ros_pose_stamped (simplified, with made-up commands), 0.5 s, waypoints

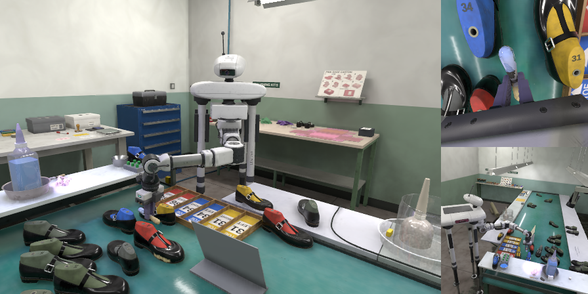R 721 -375 778, -6 -9 -99, -81 58 0, 14. Base. Camera 1774 -180 1326, -97 8 -24, 8 100 2
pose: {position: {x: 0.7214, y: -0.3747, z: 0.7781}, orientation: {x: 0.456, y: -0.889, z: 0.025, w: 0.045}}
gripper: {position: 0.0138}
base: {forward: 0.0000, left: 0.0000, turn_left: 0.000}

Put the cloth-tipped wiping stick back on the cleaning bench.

pose: {position: {x: 0.7139, y: -0.3817, z: 0.8045}, orientation: {x: 0.494, y: -0.868, z: 0.023, w: 0.039}}
gripper: {position: 0.0004}
base: {forward: -0.0001, left: 0.0001, turn_left: 0.000}
